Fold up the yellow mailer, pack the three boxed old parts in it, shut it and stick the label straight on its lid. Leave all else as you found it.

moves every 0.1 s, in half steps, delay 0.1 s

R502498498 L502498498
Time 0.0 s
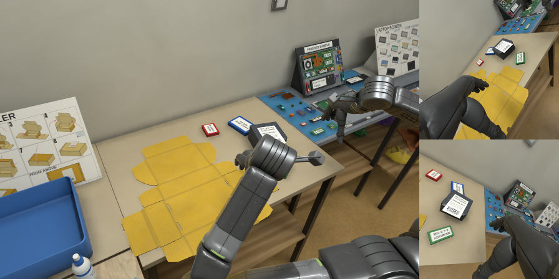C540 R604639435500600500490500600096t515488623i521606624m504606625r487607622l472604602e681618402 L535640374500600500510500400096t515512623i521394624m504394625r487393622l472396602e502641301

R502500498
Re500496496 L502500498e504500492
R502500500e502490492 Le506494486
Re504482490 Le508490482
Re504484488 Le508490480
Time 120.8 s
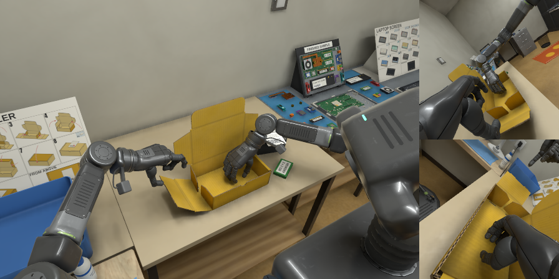C540 R532691425502600501415503448027t515526624i521567625m504567625r488567621l472569609e619637409 L477652390536591522423542453050t516495620i516407622m505453596r490462581l480463567e438626295

Rm501501500 Lt501513501i505495501m499447519r498437530l491434529
Lt500505499i503498499r500456507l491443506
Lt501503500i502496499r501482499l498470493
Lr501493498l501491495
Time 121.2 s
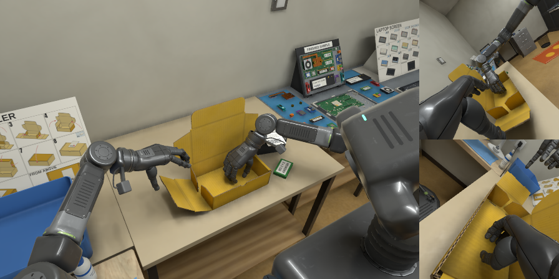C540 R532691425502600501415503448027t515526624i521567625m505568625r488567621l472569609e619637409 L477652390536591522423542453096t515511623i520398626m503395625r487396623l471399604e438626295

L494502498t500491501i501502500m501506500r500502499l502505503
L482506492t500484501i500510500m501512500r500508499l500510505
Rm499500501 L472512486t500484501i500513500m500513500r500511500l500510505
Ri500515503 L470518484t500487500i500511500m500513500r500512500l500508503
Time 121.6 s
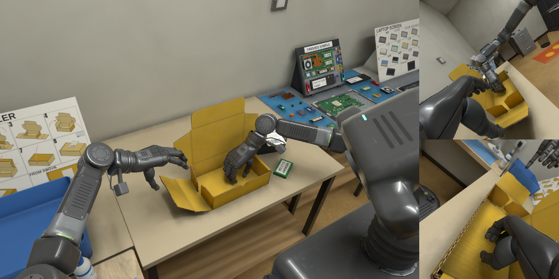C540 R532691425502600501415503448027t515526624i521567625m505568625r488567621l472569609e619637409 L474653388536591522423542453078t515498624i521406625m504405625r487403622l472406608e438626293

L472524484t500489500i500511500m500513500r500512500l500510502
L476528488t500493500i500506500m500511500r500512500l500505500
L478532488t500495500i500505500m500505500r500505500l500501499
L480532490t500501500i500501500m500500501r500505500l500497498
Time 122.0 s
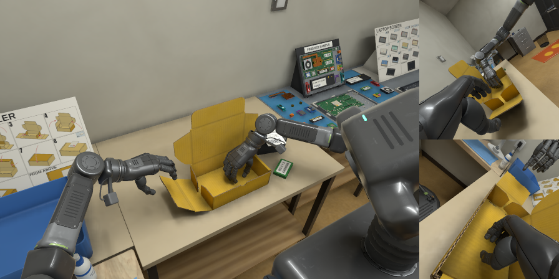C540 R532691425502600501415503448027t515526624i521566626m504568626r488567621l472569609e619637409 L470658385537590522423543453057t515489624i521415625m504417625r487416622l473418611e438628291

R504528498i500516501m500500499 L482534492t500493500i500504500m500501500l499499498e500506490
L484536494t499500500i500501500m500501500r500501500l499497498e502506494
L486536494t500496500i500502500r500501500l499499498
L490536494t500502500i500502500m500502500l500500499
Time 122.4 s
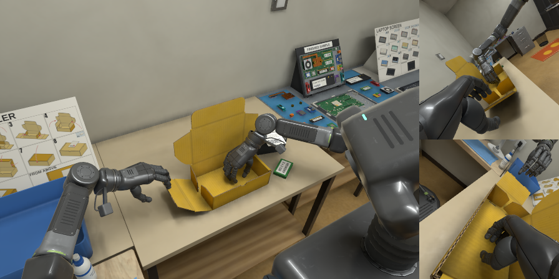C540 R532691425502600501415503448027t515526624i521567625m504568625r488567621l472569609e619637409 L466666383537590522423543453053t515486624i521418625m504418625r487418622l473416609e438631288

Ri500516502 L492538496t500501500m500501500l500501500
L494540498m500501500
L496540500
L500540502
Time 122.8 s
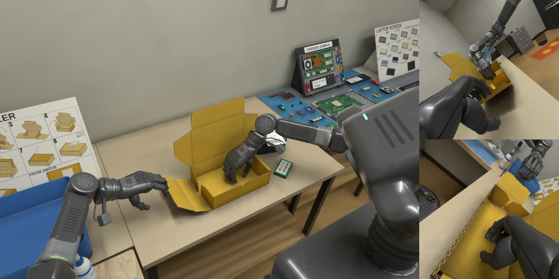C540 R532691425502600501415503448027t515526624i521567625m504568625r488567621l472569609e619637409 L464673382537590522423543453052t515487624i521420625m504419625r487419622l473417609e439633288

L504538504
Ri500517502 L508538506
L512528510
L524510516e502500510
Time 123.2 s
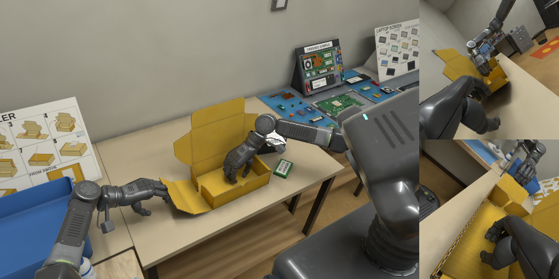C540 R532691425503600502415503448027t515526624i521567625m504568625r488567621l472569609e619637409 L465681382537590522423543453051t515487624i521420625m504422625r487419622l473417609e440637289

L532486520m499497501
L536468522m499496501
L538460524
L540458526
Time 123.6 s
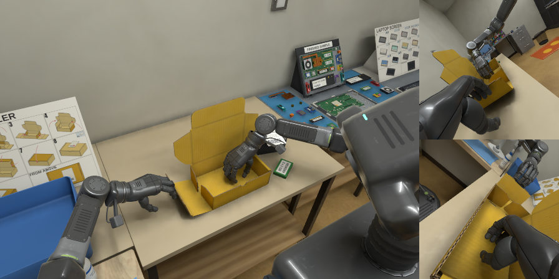C540 R532691425503600501415503448027t515526624i521567625m504568625r488567621l472569609e619637409 L470677386537590522423543453052t515487624i521420625m504420625r487419622l473417609e440636291

Ri501517502 L542464528500500500500m500498500
L546472530
Ri501517502 L548478532502500498500e504494526
L550484532502500496500e506496528
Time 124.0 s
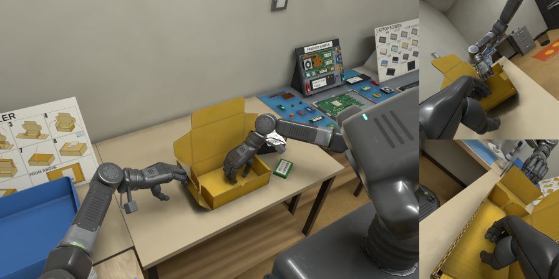C540 R532691425502600501415503448027t515526624i521567625m504568625r488567621l472569609e619637409 L479670391537590522423543453053t515487624i521420625m504418625r487419622l473417609e441635295

L552490532502500496500
L552492532504500496500
L550498530504500494500m500500501
L550506530504500494500
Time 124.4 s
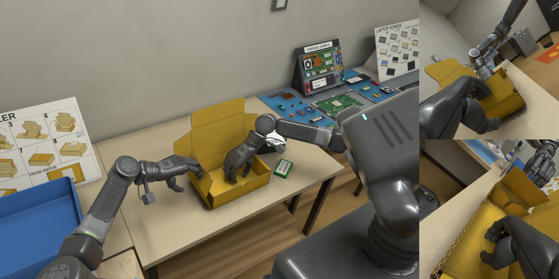C540 R532691425502600501415503448027t515526624i521567625m504568625r488567621l472569609e619637409 L491668399540588525425547454053t515487624i521420625m504419625r487419622l473417609e443636302

L548516530502500494500m500501500r500501500
L542524526e516514526
L534528522t500499500i500501500m500501499l500501500e514510524
Ri500517502 L530530518500500504500r500501500
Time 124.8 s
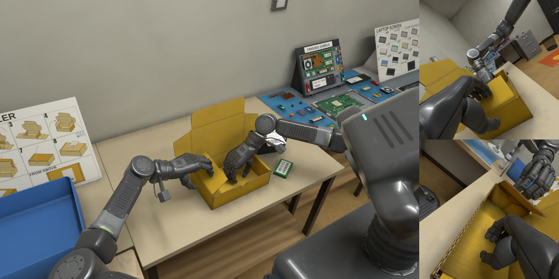C540 R532691425502600501415503448027t515526624i521567625m504568625r488567621l472569609e619637409 L499672403543587525426550454051t515487624i521421625m504421625r487419622l473417609e446638307

L524536516496500510500r500502500l500502500
L518536510488500520500t501493500i500503500m500500501
Ri500517502 L508532508482500528500t501485498i500508499m500503500r500504500l500504500
L504530504482500530500t501487498i500507499r500506500l500506500
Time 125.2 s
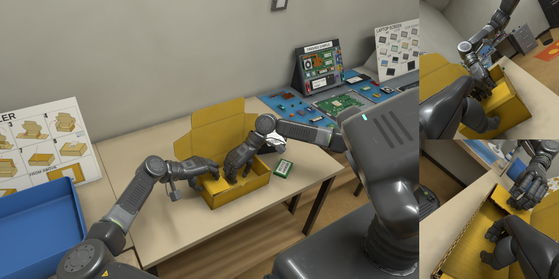C540 R532691425502600501415503448027t515526624i521567625m504568625r488567621l472569609e619637409 L503678406534592521422540452048t515484624i521422625m504421625r488421622l472419609e448638312

L502528502484500528500t500496499i500502500m500502500l500505500
R504526498i500517502 L502526502486500524500t500499500
L500524502488502520500
L496520500490504516500t500496500i500504500m500502500r500503500l500503500e508480520
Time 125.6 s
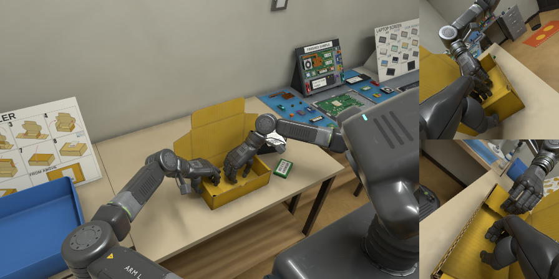C540 R532691425502600501415503448027t515526624i521568625m504568625r488567621l472569609e619637409 L503684406515598509416518449042t515480624i521425625m504424625r488426622l472424609e450631319

L494514498492504512500e506482516
L494512496494506510500m500503500r500503500l500503500
Ri500516502 L494512496494506508500t500496500i500504500m500503500r500503500l500503500
L494510496496504508500t500496500r500503500
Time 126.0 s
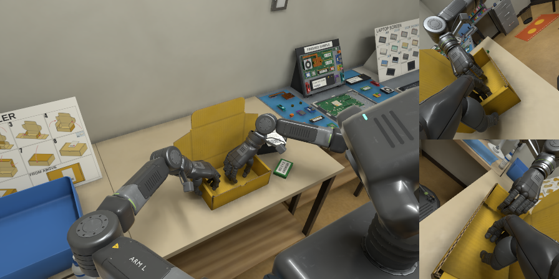C540 R532691425502600501415503448027t515526624i521568625m504568625r488567621l472569609e619637409 L502687405508600505413510452035t515477624i521427625m504426625r488429622l472427609e451628322

L494506498496502508500t500496500i500504500m500502500r500503500l500503500
Ri500515502 L494504498496500508500t500496499i500504499m500503500r500503500l500503500
Lt500496499i500505499m500503500r500502499l500503500
Lt500495499i500505499m500503500
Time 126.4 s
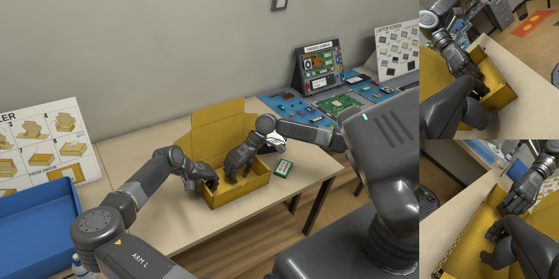C540 R532691425502600501415503448028t515526624i521568625m504568625r488567621l472569609e619637409 L501688405503600502412503452028t515472623i521430625m504429625r488432622l472431609e452627323

Lt500495499i500505499m500503500r500502499l500502500
Lt500495499i500506499m500503500r500501500
Lt501494499i500507499m500504500l500502500
Ri500514502 L496500498498500502500t501492498i500508499m500504499
L494502498498500506500t501491498i500508499m500504499r500501500l500502500
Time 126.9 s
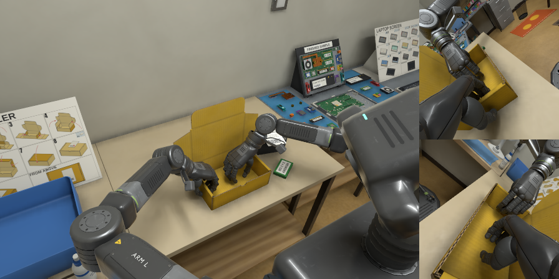C540 R532691425502600501415503448027t515526624i521568625m504568625r488567621l472569609e619637409 L501688404503600501412503452022t516469623i521432625m504432625r487433621l472434609e452627324

L494504496498500506500t501490497i500510498m500505498r500502500
Lt501489497i499511497m500506498
Lt501488496i499512497
Ri500513502 Lt501487496r500503499
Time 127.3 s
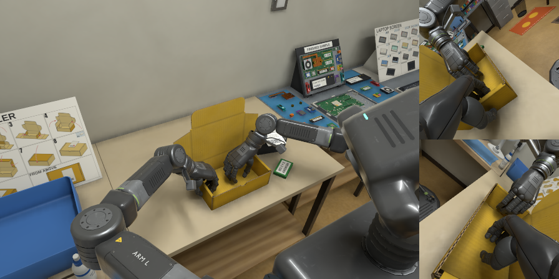C540 R532691425502600501415502448028t515526624i521568625m504568625r488567621l472569609e619637409 L501688404500600501412501452021t515468623i521432625m504432625r487434622l472435609e452626324

Lt501486496i500513497m500507498
Lt501485495
Lt502484495i500514497
Lt502483494i500514496
Ri500512502
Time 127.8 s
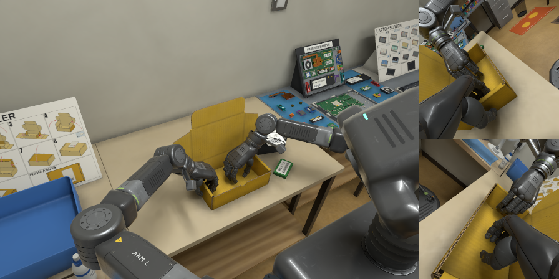C540 R532691425502600501415502448027t515526624i521568625m504568625r488567621l472569609e619637409 L501688404500600501412501452020t515467623i521432626m503432625r487434621l472435609e452626324

L498500500500500500500t502481493i499516495m501508497
hold
Lt502478491i499518495m501510497r501503499l501501500
Lt502477491l501502500
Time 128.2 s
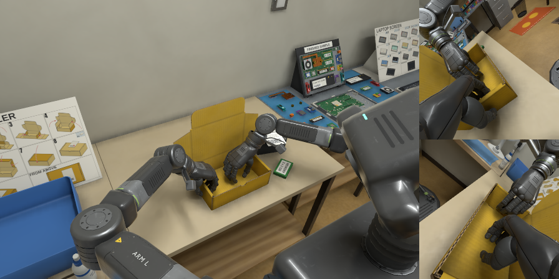C540 R532691425502600501415502448027t515526624i521568625m504568625r488567621l472569609e619637409 L501688404501600501412501452020t515467623i521433625m504433625r487434621l472435609e452626324

L498500500t503476490
Lt503474489i499518494m500509497l500502500
Lt503473488i499517494m500509497r500502500l500502500
hold
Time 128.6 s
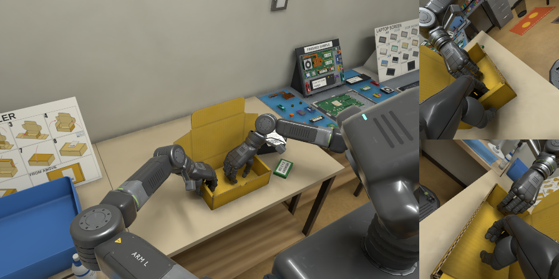C540 R532691425502600501415503447027t515526624i521567625m504568625r488567621l472569609e619637409 L500688404500600501412501452012t515465622i520438624m504438624r488437620l473438609e452626324

L502498502t503472487i500517494r500502500l500502500
Lt504472487i500516494m500507498r500502500
Lt504472487i500515495r500502500l500502500
Li500515495m500506499r500502500
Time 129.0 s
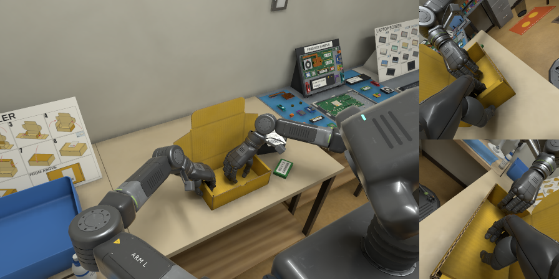C540 R532691425503600501415503447027t515526624i521566625m504568625r488567621l472569609e619637409 L500688404500600501412500452004t515461621i521442623m504442623r488439620l473440609e452626324

Lt503476489i499513495m500505498l500502500
Lt501490496i499506498m500502499l499500500
Ri501514502 Lt500500499i499499499m500499499r500498500l500499500
Lt500501500i500498500m500498500r500497500l500497500
Lt500501500i500497500m500497500r500496500l501496500
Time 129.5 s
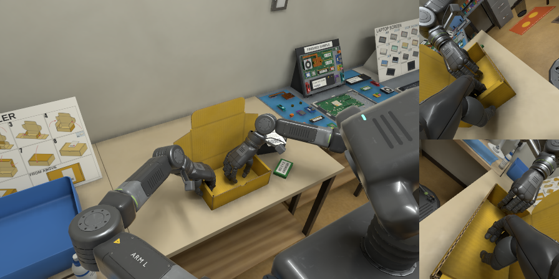C540 R532691425502600501415503448027t515526624i521567625m504568625r488567621l472569609e619637409 L500688404500600501412500452007t515464622i520442624m504442623r488440620l472441609e452626324

Ri500514502 Lt500500499i500497500m500497500r500497500l500496500
Lt500502499i500495500m500495500r500495500l500494500
Lt500507500i501494501m500494501r500495501l500491500
Lt500508501i501494501m500494501
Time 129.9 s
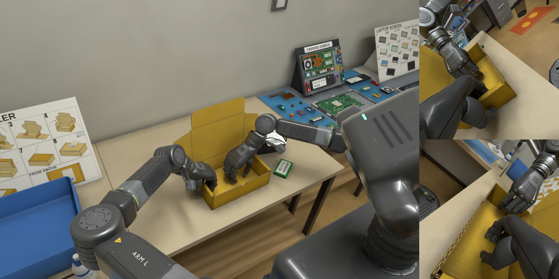C540 R532691425502600501415503448027t515526624i521568625m504568625r488567621l472569609e619637409 L500688404500600501412501452014t515467622i520438624m504438623r488436620l472436609e452626324

Lt499508502m500496502r499497501
Lt500504502i500497501m500497501
Lt500501501
Lt500499500i500500501m500500501r500501500l500501500
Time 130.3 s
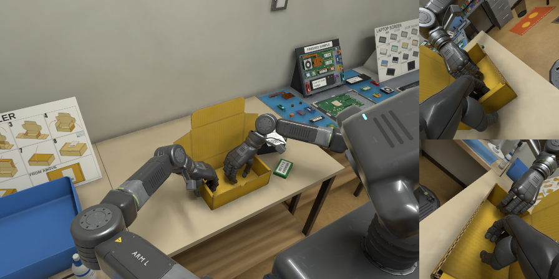C540 R532691425502600501415503448027t515526624i521568625m504568625r488567621l472569609e619637409 L501688404500600501412501452030t515476624i521431625m504432625r487431622l473429609e452626324

L500502500498498504500i500501500m500501500r500501500
L500506500494496508500t500498500i500502500r500502500
L500508502492496508500t500497499i500503499r500503500l500503500
L498506502494496506500t501488497i500507498m500503499r500505500l500506500
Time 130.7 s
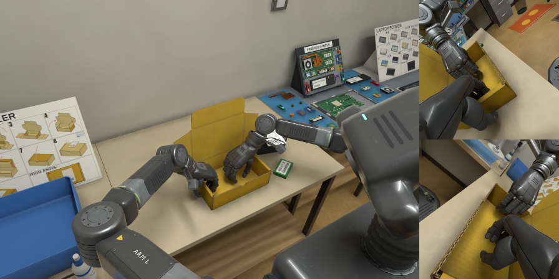C540 R532691425502600501415503448027t515526624i521568625m504568625r488567621l472569609e619637409 L501689404496600498413496450026t515474624i521433625m504432625r487433622l472430609e453625326

L498502500502498498500t500498500i500504500m500504500r500503500l500504500
L494498496508502488500t500499501i500503500m500504500r500504500l500505500
L490496494510504482500t499506502i500502501m500504501r500503500
L488496494510506482500t500499500i500501500m500501500
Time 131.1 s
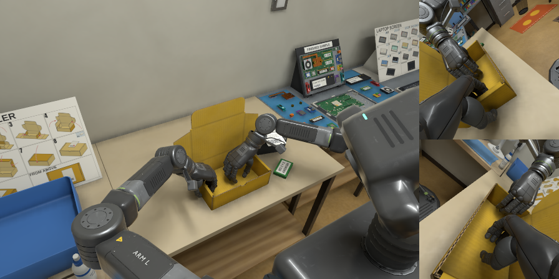C540 R532691425502600501415503448027t515526624i521568625m504568625r488567621l472569609e619637409 L500689404501600500413501451019t515470624i521438625m504436625r487437622l472435609e452626324

L492498496506504488500t501487496i500507498m500503499
Ri500513503 Lt500496500i500501500m500502500
Lt501493499i500504499m500503500r500504500l500504500
L500498500500500500500t501487495i499510497m500505498
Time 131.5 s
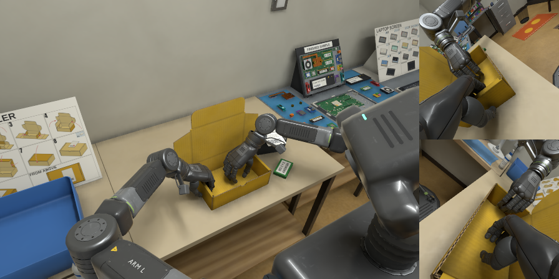C540 R532691425502600501415503448027t515526624i521567626m504568625r488567621l472569609e619637409 L499689404508600504412508453011t515465623i521439625m504439625r487440622l472438609e451629321

Lt503478490i499514495m500506497r500504500
L498500500t503473486i499517493m501508496
Lr501506498
Ri500514501 Lt503474487i499519492m501509496r501507497l500503500
Li499520492m500510496
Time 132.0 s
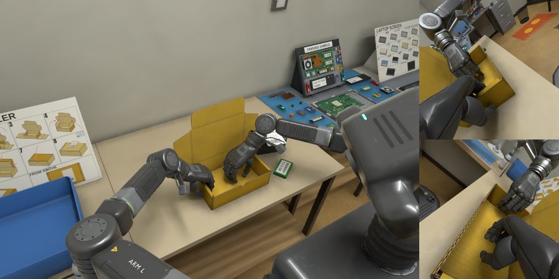C540 R532691425502600501415502448027t515526624i521567626m504568625r488567621l472569609e619637409 L499689403508600504412509453004t516460621i521441625m504441624r487442622l472441609e451630321

Lt503474487l500503500
Lt503473486m500509497l501503499
hold
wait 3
R502482496
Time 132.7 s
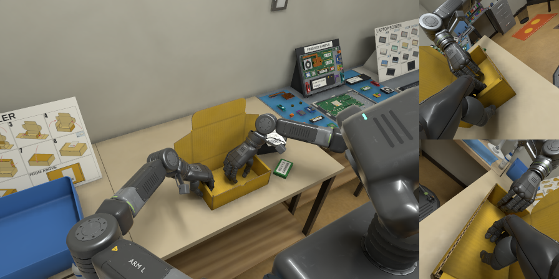C540 R532691425502600501415502448027t515526624i521568625m504568625r488567621l472569609e619637409 L499689404508600504412509453003t516461622i523442625m504443625r487443621l472443609e451630321

R506464492
R504448490502506500500i500503500
R506448488502514502500i500491498
R504454490502524504500i500488498
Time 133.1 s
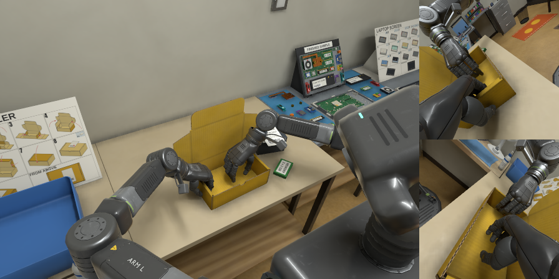C540 R532685424504600501414504449033t515526624i521580627m504568625r488567621l472569609e621635410 L499689404508600504412509453003t517461622i523442625m504443625r488444621l473444609e450629321

R500466488502534508500
R500474488500538510500
R500476488500538510500e538488496
R500476490500538508500i500499500
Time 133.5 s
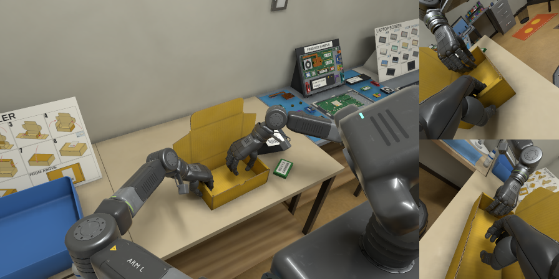C540 R533678422499600502405500468028t515526624i521568625m504568625r488567621l472569609e629633410 L499689404508600504412508453003t517461622i523443625m504443625r488444621l473444609e450629321

R498474490502538508500
R498476488502538510500
R498476488500540510500 Li497520491r501504499l501500500
R500476488500540508500
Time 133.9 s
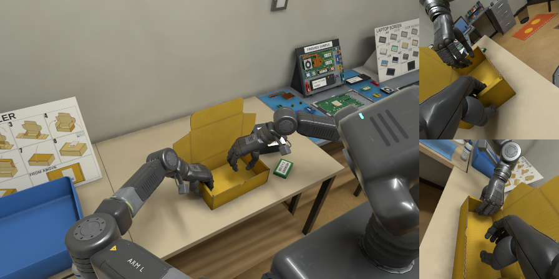C540 R532672420493600505400493499027t515526624i521567625m504568625r488567621l472569609e637630408 L499689404508600504412508453003t517461622i523443625m504443625r488444621l473444609e450629321

R498476488500538508500
R498476488500538510500
R498476488500538510500 Lt499470485i490518491m500506497l501501500
R498476488500538508500
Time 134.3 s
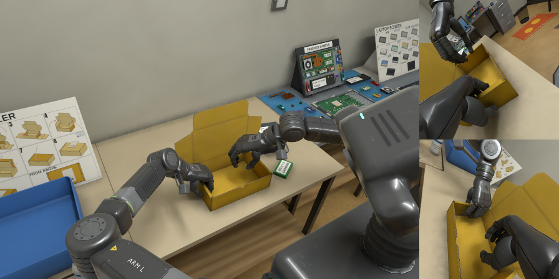C540 R532668418489599507403488522027t515526624i521567625m504568625r488567621l472569609e638630408 L499688404507600504412508453003t519463623i529445624m504444624r488444622l474443609e450629321

R498476488500538508500
R498476488502538508500
R498476488502540510500
R498476488500540510500
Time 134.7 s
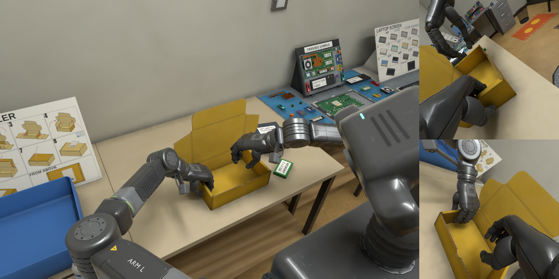C540 R531663416485598511414482548027t515526624i521567625m504568625r488567621l472569609e637632408 L499688404508600504412508453003t517462622i523443625m504443625r488444622l474443609e450629321

R498478488500536508500
R498484492500522504500
hold
hold
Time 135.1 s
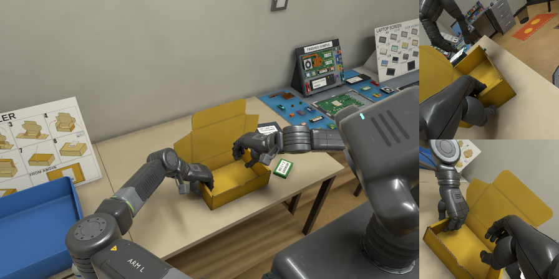C540 R531659415483597515429477567027t515526624i521567625m504568625r488567621l472569609e632634408 L499688404508600504412509453003t516461622i523443625m504443625r488444622l474443609e450629321

R502500498500500500500 Lr500505498l499501499
hold
R500498498
Rt504502501i500504501
Rt527514498i501523501m500514504r499506502l500501500
